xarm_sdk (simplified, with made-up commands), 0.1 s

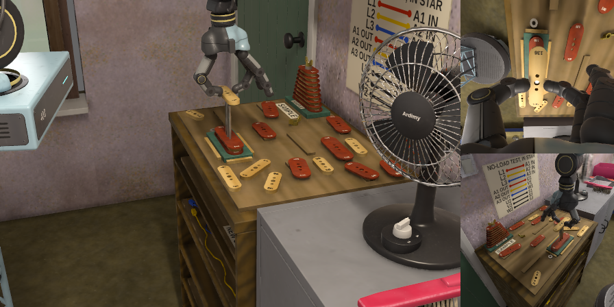R 527 361 164, 5 1 -100, 97 23 5, 23, tips 0 -25 158, 30 100 173, 0 21 160, -30 100 174. Camera 443 -1026 642, 6 90 -42, 100 -7 -1
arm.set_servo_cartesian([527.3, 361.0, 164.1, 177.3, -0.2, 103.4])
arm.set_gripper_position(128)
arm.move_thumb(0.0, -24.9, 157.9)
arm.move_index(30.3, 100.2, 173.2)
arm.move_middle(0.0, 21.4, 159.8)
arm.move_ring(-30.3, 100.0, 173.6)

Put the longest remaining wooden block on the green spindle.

arm.set_servo_cartesian([527.7, 360.8, 157.6, 177.3, -0.2, 103.4])
arm.set_gripper_position(45)
arm.move_thumb(0.0, -22.6, 156.9)
arm.move_index(30.3, 99.8, 173.4)
arm.move_middle(0.0, 17.0, 158.0)
arm.move_ring(-30.3, 99.7, 173.8)
